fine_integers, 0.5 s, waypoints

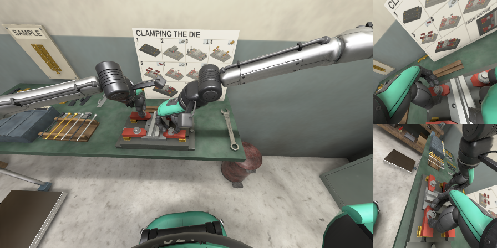R 415 19 84, 1 0 -100, 44 90 0, 26, tips 15 26 125, 24 68 125, 6 68 125, -10 40 66, -22 39 59. L 512 129 85, 1 1 -100, -99 -15 -1, 26, tips 15 -26 124, 24 -67 125, 7 -67 125, -10 -41 65, -22 -40 59. Base. Camera 143 -8 428, 64 -7 -76, -9 -100 1
41467,1869,8412,7007,30571,48,2646,1484,2631,12458,2417,6780,12504,610,6774,12526,-982,4004,6594,-2151,3928,5933,51151,12950,8452,-23735,20433,-28,2597,1507,-2627,12439,2389,-6708,12531,661,-6740,12546,-977,-4090,6524,-2179,-3957,5872,0,0,0

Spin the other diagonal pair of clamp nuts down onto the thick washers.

41388,1882,8377,3899,31125,60,1616,1484,3231,12458,2417,6380,12504,610,6274,12526,-982,3996,6638,-2076,3882,5938,51134,13009,8428,-25817,17811,121,1615,1506,-3117,12442,2389,-6208,12531,661,-6240,12546,-981,-4073,6485,-2166,-3954,5906,-3,8,0
